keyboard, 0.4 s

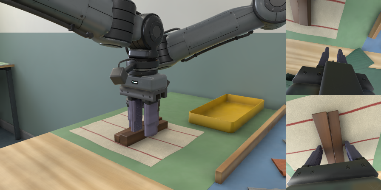R -2 293 729, 0 100 0, 75 0 -66, 72. L -1 212 529, 0 100 0, 76 0 -65, 29. Base. Camera 315, 0 25 97, 100 1 0

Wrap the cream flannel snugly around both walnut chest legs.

R> d8 r29 x40 L> d5 f7 w6
